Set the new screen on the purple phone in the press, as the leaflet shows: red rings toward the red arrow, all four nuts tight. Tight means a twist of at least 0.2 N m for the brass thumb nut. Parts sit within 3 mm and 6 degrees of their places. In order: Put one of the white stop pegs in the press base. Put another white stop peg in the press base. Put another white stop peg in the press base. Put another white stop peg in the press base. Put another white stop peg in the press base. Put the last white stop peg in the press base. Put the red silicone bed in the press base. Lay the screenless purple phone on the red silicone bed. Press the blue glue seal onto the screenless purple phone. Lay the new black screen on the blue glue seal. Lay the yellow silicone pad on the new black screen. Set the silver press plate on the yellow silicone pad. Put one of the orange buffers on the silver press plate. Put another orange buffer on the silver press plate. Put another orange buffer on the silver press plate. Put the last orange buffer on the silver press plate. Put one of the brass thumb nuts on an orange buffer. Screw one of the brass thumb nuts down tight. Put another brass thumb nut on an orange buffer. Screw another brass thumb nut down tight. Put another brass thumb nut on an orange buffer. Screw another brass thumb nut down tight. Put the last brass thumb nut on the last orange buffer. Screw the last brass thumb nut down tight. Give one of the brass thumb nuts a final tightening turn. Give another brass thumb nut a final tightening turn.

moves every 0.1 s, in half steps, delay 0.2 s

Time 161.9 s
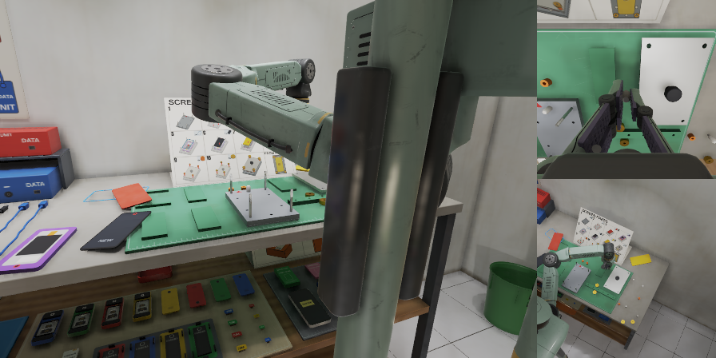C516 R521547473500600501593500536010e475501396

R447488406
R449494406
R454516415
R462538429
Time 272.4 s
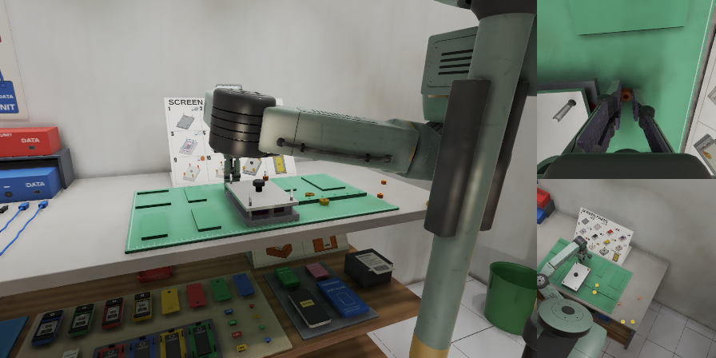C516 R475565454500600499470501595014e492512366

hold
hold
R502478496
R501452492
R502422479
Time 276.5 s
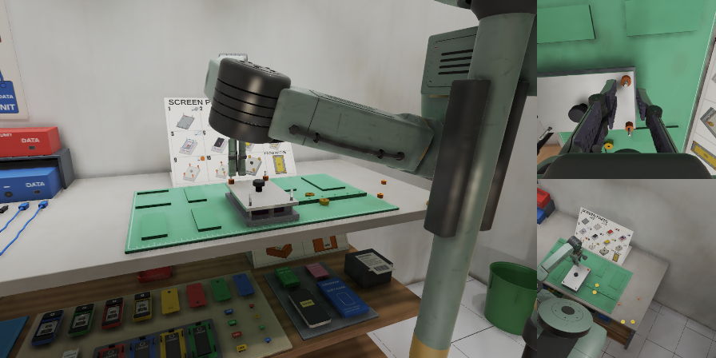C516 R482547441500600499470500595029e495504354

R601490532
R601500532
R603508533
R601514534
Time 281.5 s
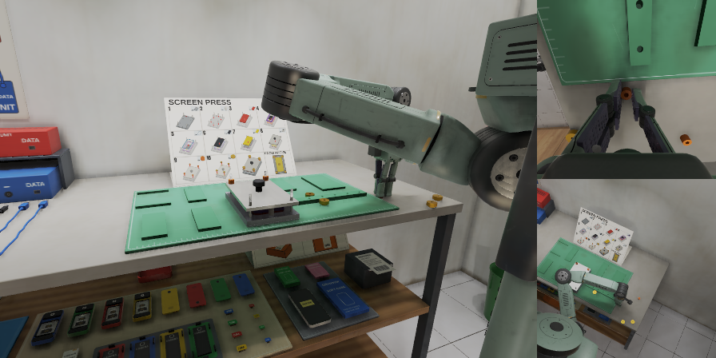C516 R582566452500600500470500595014e511500396

R500500500500500500495
hold
hold
hold
hold
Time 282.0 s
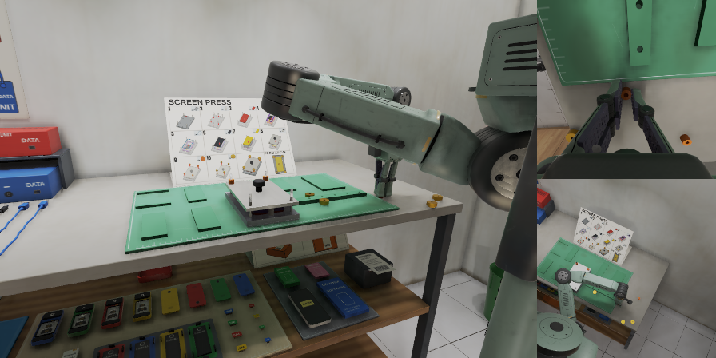C516 R582566452500600500470500595013e511500396

R495480496
R487462490
R459454475
R431460457
R414464446
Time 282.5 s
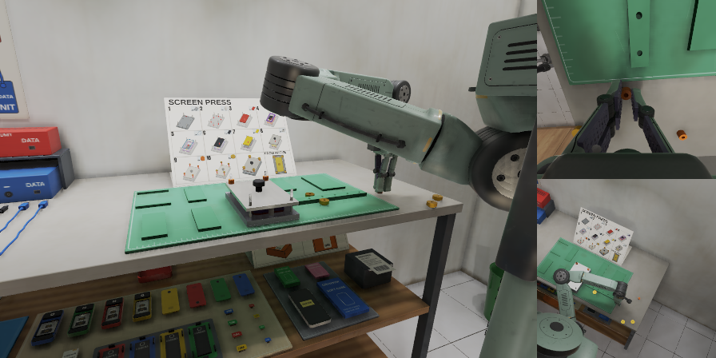C516 R580561450500600500470500596013e511498394

R410468444
R412470445
R411470442
R411470442
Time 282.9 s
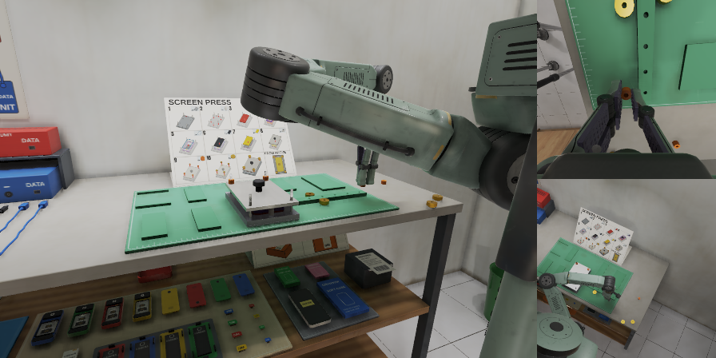C516 R562553439500600500470500595013e504498374

R410470444
R408470444
R412470445e510496405
R412468445e521480405
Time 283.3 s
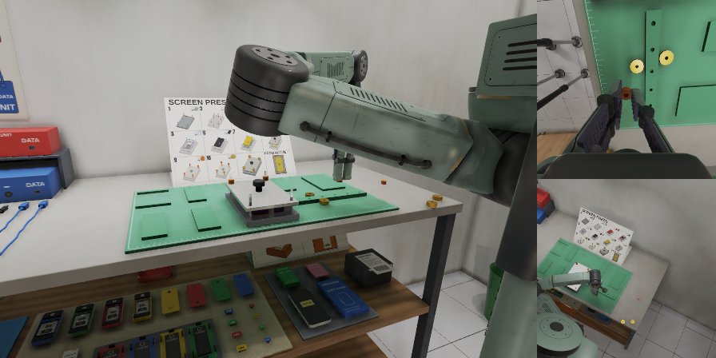C516 R544547428500600500470500596013e501500352

R410468444e524480413
R412470445e531474418
R421476451e530478432
R443494464
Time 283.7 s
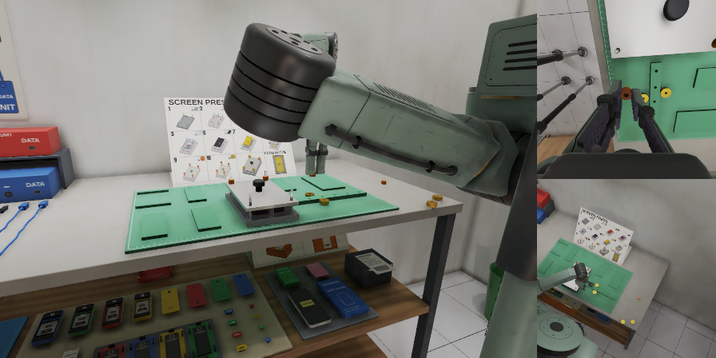C516 R525540416501600500470500596013e504499332

R470514484
R489516495
hold
hold
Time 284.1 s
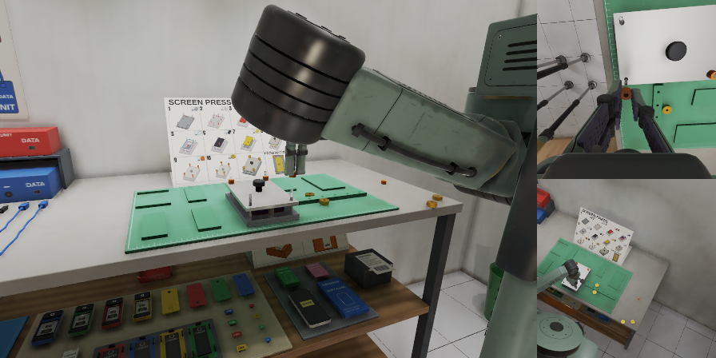C516 R515540410500600500470500596013e508498322

R500518500
R500534500
R502540501
R502534501
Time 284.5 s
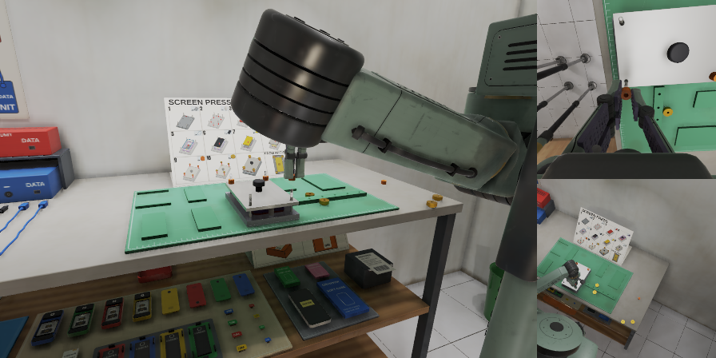C516 R515542410500600499470501595013e508498322

R500528500
R501526498
R500526500
R500524500
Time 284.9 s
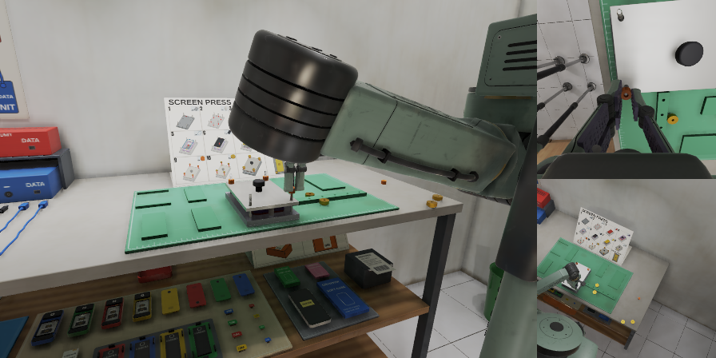C516 R515549410500600499470501595013e507502321

R500514500
R500504500
hold
hold
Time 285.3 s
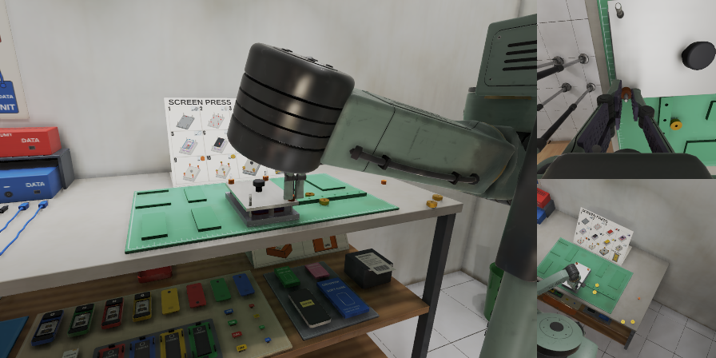C516 R515553410500600500470500595013e506504321

R500500500500500500514
R500500500500500500513
hold
hold
hold
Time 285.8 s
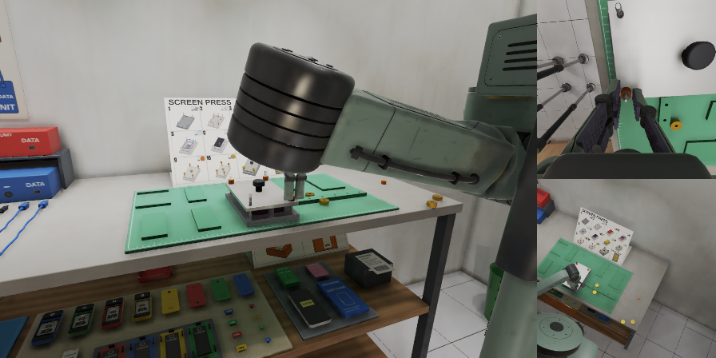C516 R515553410500600500470500595020e506504321

hold
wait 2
R502478501
R508456507500504500500
R531450530500516500500
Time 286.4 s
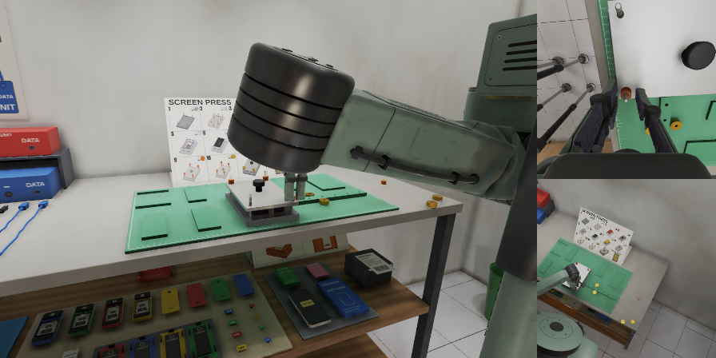C516 R515553410500600499470500595026e506504321

R557464556500530500500
R577486572500540500500
R581506576500542500500
R585516578500546500500
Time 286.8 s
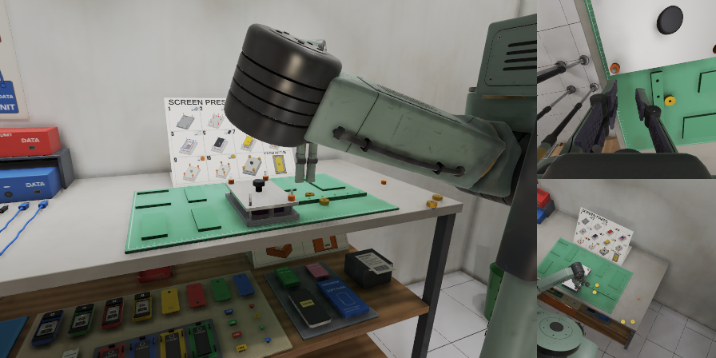C516 R523544417500600500485500599026e505500328

R583518577500544500500
R583518577501544498500
R583518577501544498500
R584518579501544498500e514498616
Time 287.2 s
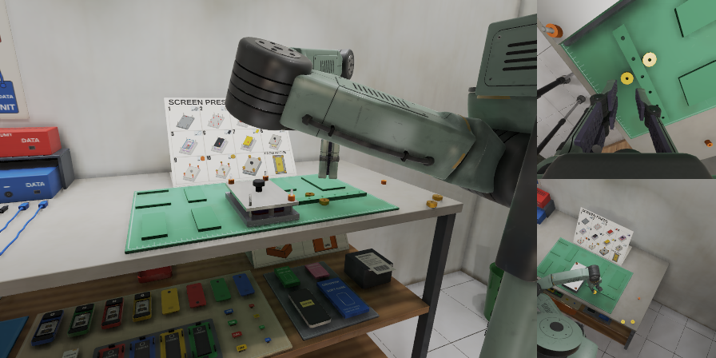C516 R541547434499600499517501599026e501498351

R586518580503544499500
R586516580503544499500
R583516579503544499500
R583518579502544501500
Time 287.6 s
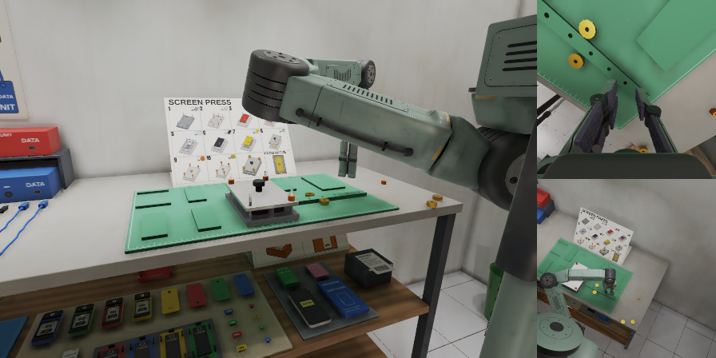C516 R559551450500600499547501588026e504498376

R584518579502544501500
R584516579501544498500
R584516579501544498500
R581518576503542499500
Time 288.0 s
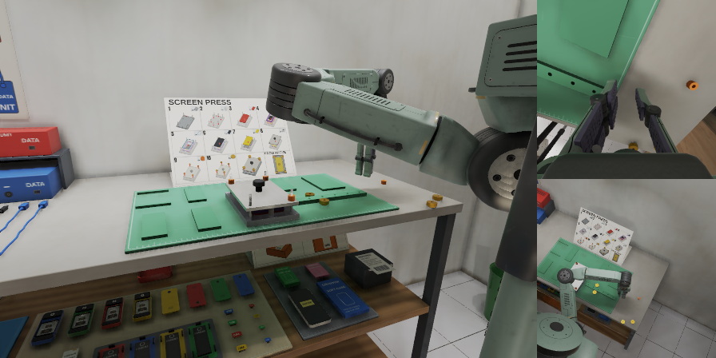C516 R577554466499600499573501568026e513500399

R580518575503542499500
R564514560503534499500
R542508541502522501500
R520504521502510501500
